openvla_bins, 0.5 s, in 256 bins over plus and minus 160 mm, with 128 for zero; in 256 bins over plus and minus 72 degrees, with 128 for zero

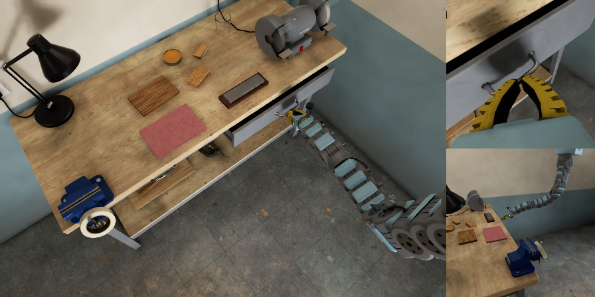R 335 -169 1396, -16 -46 87, 98 -18 8, 6. Base. Camera 1222, -2 -47 -88

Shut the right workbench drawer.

90 85 152 129 129 129 20 128 128 128
